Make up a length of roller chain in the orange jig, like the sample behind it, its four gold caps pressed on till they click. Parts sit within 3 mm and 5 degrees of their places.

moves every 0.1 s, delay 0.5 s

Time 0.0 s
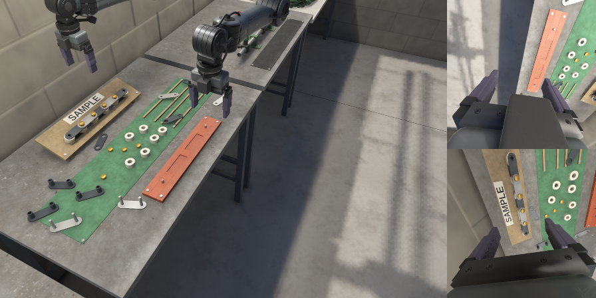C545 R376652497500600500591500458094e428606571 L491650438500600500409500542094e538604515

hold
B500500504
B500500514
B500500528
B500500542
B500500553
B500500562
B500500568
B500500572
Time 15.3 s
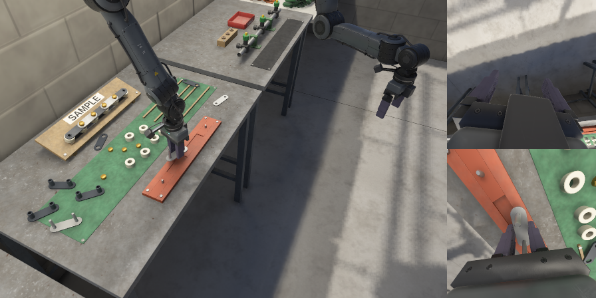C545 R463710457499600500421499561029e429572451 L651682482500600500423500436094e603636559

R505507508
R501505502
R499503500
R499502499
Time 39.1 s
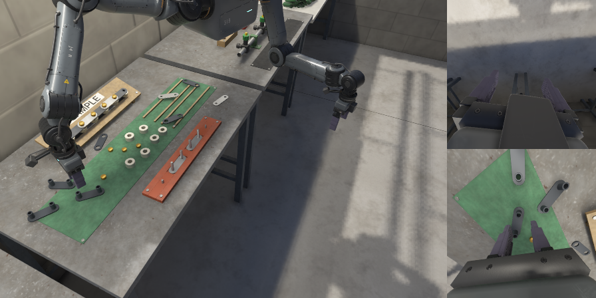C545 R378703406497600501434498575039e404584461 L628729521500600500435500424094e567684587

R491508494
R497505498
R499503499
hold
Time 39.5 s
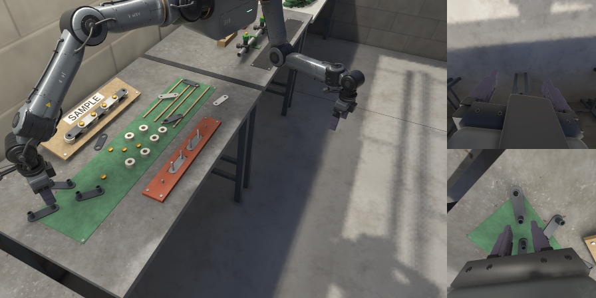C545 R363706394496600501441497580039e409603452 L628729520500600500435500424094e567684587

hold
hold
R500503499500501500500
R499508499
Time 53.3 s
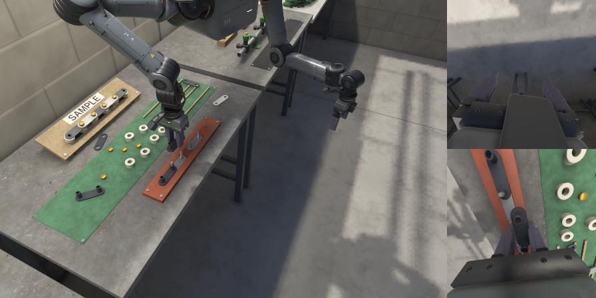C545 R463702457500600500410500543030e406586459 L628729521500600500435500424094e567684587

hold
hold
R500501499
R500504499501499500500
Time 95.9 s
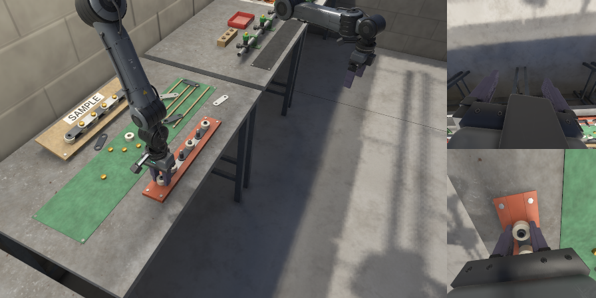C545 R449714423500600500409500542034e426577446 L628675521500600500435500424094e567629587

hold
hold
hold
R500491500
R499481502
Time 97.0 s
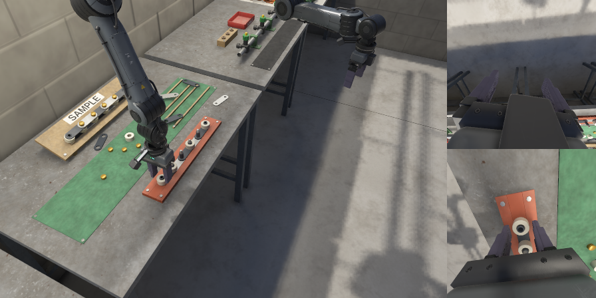C545 R448708425500600500409500542045e422571447 L628675520500600500435500424094e567629587

R470504545
R470503545
R470503544
R470503544
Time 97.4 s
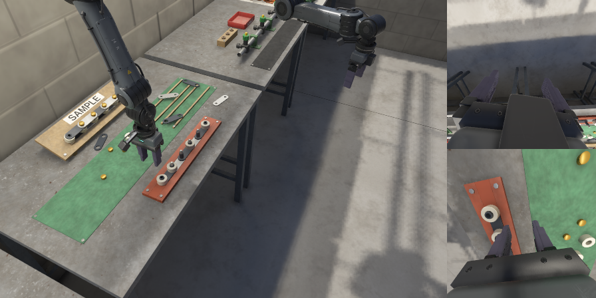C545 R435706442500600500409500542045e415564450 L628675521500600500435500424094e567629587

R471504543
R474505540
R482508527
R490510514
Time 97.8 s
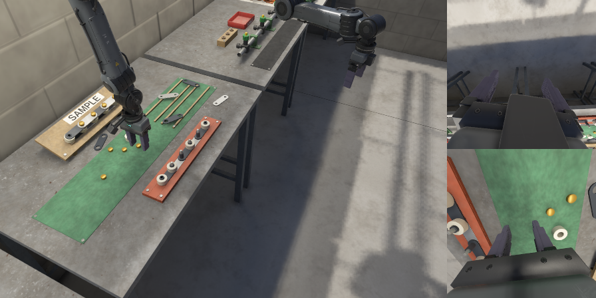C545 R421708462500600500409500542045e412563452 L628675521500600500435500424094e567629587

R497507504
hold
R499500500
hold
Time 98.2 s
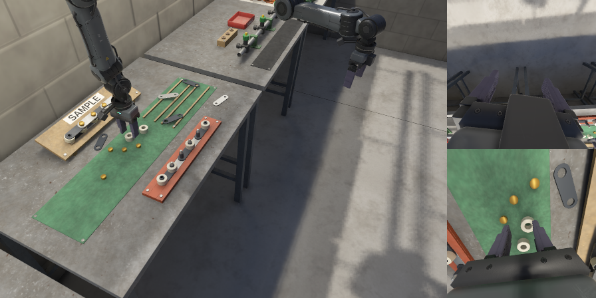C545 R410710478500600500409500542045e411568454 L628675521500600500435500424094e567629587

R500501500
R501504499
R501507499
R501510500
R500511501
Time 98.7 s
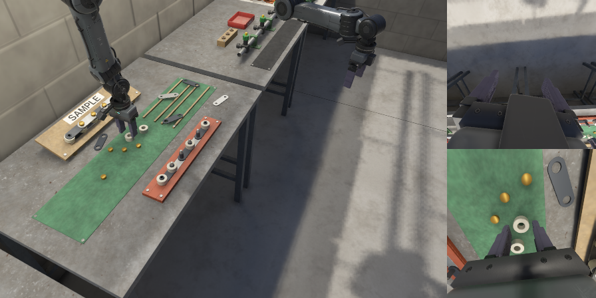C545 R409712479500600500409500542045e411570454 L628675521500600500435500424094e567629587

R500510500
R500507500
R500504500
R500501500
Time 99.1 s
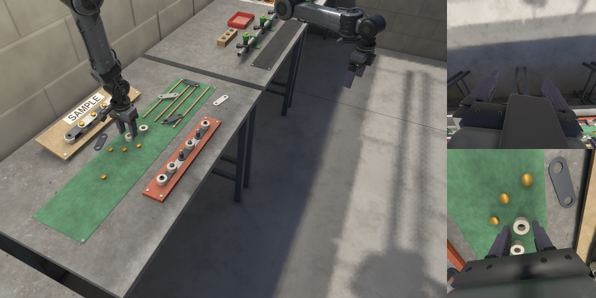C545 R409715479500600500409500542045e412573455 L628675521500600500435500424094e567629587

hold
R500500499500500500460
R500500500500500500460
R500500500500500500460
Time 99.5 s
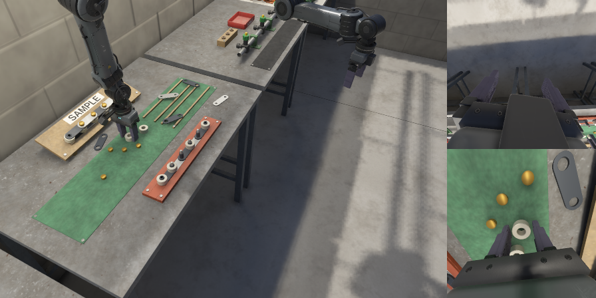C545 R409718479500600500409500542045e412576455 L628675521500600500435500424094e567629587

hold
hold
R500500500500500500465
hold
hold
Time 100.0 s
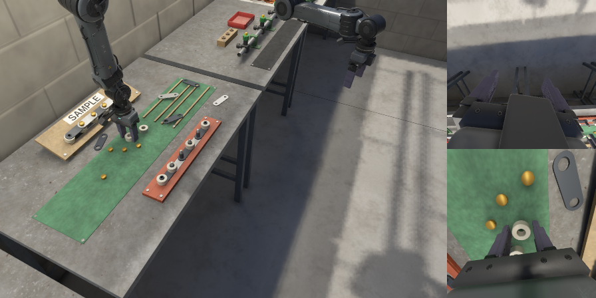C545 R409718479500600500409500542045e412576455 L628675521500600500435500424094e567629587

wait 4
R503493498
R508485496
R520482488
R534483481
R542485477
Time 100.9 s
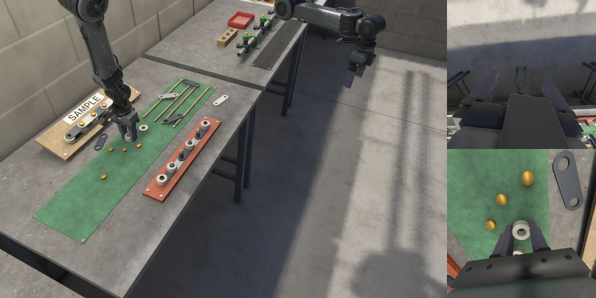C545 R409718479500600500409500542034e412576455 L628675521500600500435500424094e567629587

R544488476
R544490476
R545490476
R545490475
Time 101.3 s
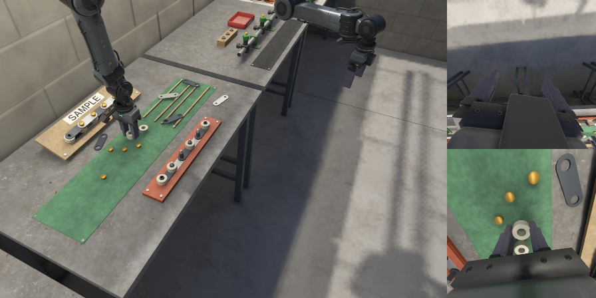C545 R418711475500600500409500542034e412568453 L628675521500600500435500424094e567629587

R544490476
R543490477
R541492478e513507492
R531497483
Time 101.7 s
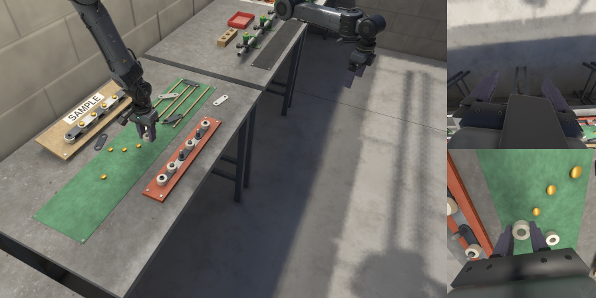C545 R438706464500600500409500542034e414565451 L628675521500600500435500424094e567629587

R520502489
R508505496
R503505499
R500503499
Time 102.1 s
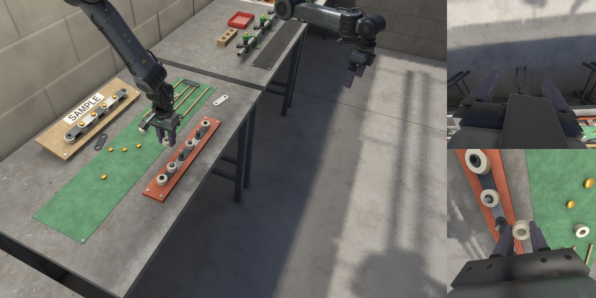C545 R455702456500600500409500542034e418567448 L628675521500600500435500424094e567629587

hold
hold
hold
R500505500
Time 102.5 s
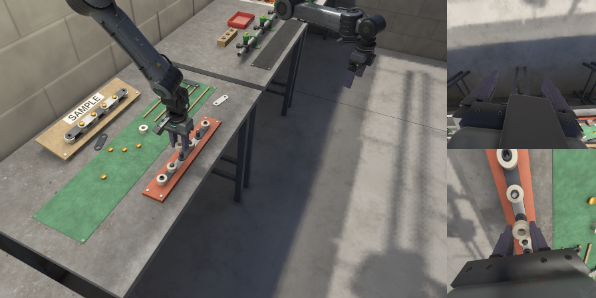C545 R463703452500600500409500542034e421570447 L628675521500600500435500424094e567629587

R500511500
R500517501
R500521500
R500519500
R500513500
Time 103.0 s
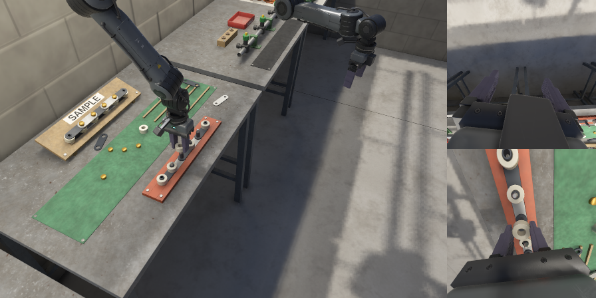C545 R463704451500600500409500542034e421571447 L628675521500600500435500424094e567629587

R500506499
R500502500
hold
hold
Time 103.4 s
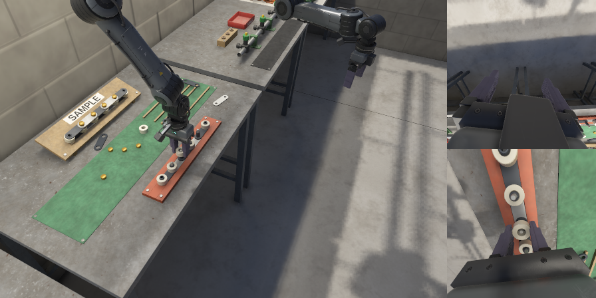C545 R463712452500600500409500542034e424577447 L628675521500600500435500424094e567629587

R500500500500500500510
hold
hold
hold
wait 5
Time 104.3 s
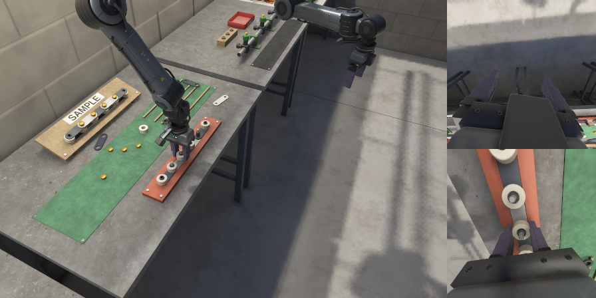C545 R463714451500600500409500542034e425579447 L628675521500600500435500424094e567629587

hold
R500492500
R499483501
R496475503
R491473509
R479484520
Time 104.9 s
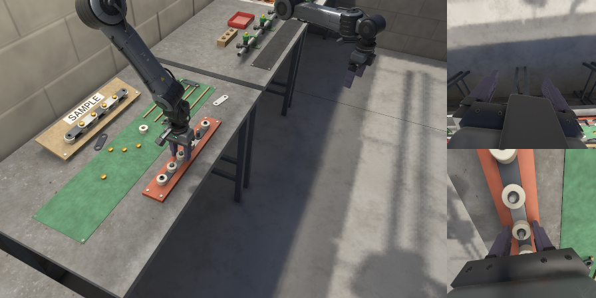C545 R463714451500600500409500542044e425579447 L628675521500600500435500424094e567629587

R469498530
R465504535
R465505534
R466506534
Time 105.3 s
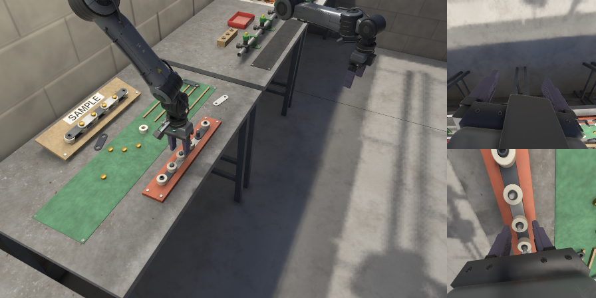C545 R460703454500600500409500542044e420570447 L628675520500600500435500424094e567629587

R465506535
R465506535
R465506534
R467507532
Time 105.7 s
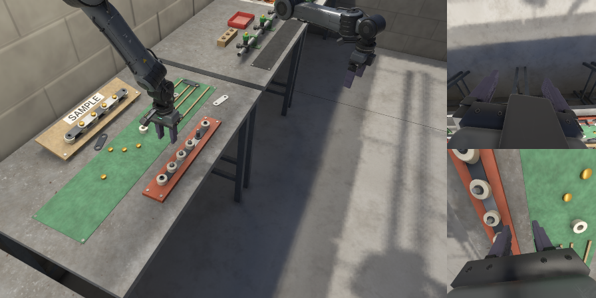C545 R446704467500600500409500542044e415567450 L628675521500600500435500424094e567629587

R471508529
R481510520e502515503
R491510510
R498507502
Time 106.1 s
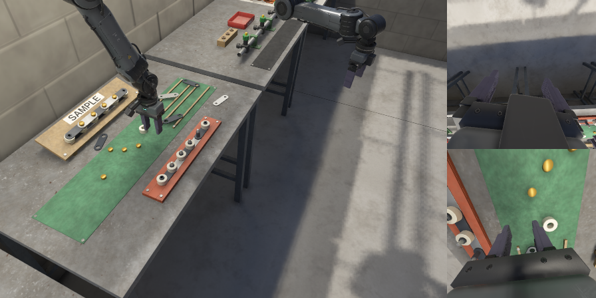C545 R430707482500600500409500542044e412568453 L628675521500600500435500424094e567629587

hold
hold
hold
hold
